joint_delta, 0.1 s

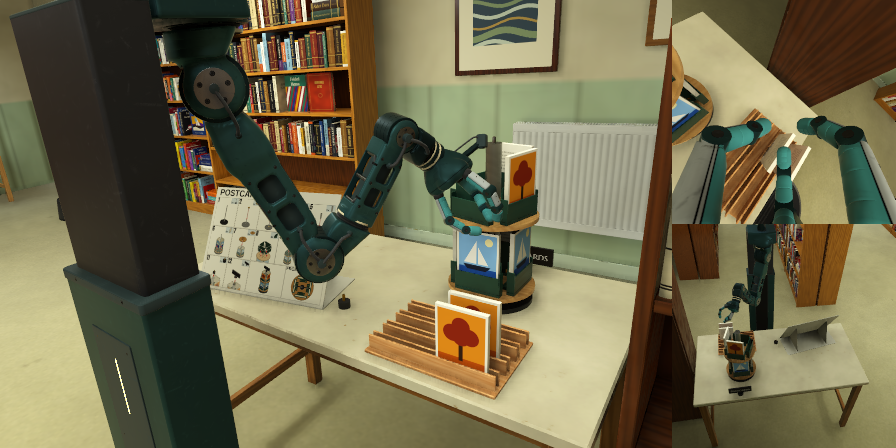R joints 39 18 131 13 -96 120, 422 -314 1015, 16 -62 -77, -97 -25 0, 36, tips 0 -26 152, 23 13 152, -22 13 152. Torso joints 665. Base. Camera -429 -679 1333, 71 62 -32, 64 -77 -8

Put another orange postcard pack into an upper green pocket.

R484386523396620530501i500500500m499500500 B500500500
